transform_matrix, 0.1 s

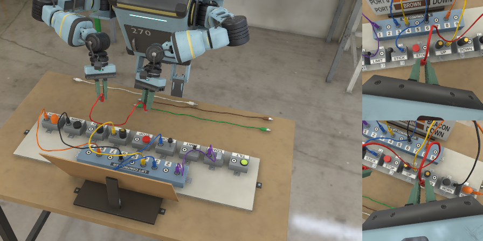R 579 -56 192, 44 17 -88, 54 -83 11, 13. L 557 115 169, 49 -4 -87, -32 -94 -14, 13. Base. Camera 1641 486 1234, -69 -15 -71, -25 97 4
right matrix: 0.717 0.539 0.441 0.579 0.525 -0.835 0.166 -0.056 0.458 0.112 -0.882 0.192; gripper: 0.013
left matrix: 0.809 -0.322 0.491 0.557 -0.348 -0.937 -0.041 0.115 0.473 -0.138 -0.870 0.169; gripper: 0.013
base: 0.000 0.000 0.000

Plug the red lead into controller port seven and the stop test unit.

right matrix: 0.712 0.465 0.527 0.623 0.403 -0.884 0.236 -0.018 0.575 0.045 -0.817 0.172; gripper: 0.000
left matrix: 0.779 -0.228 0.584 0.582 -0.222 -0.971 -0.083 0.108 0.586 -0.065 -0.808 0.151; gripper: 0.000
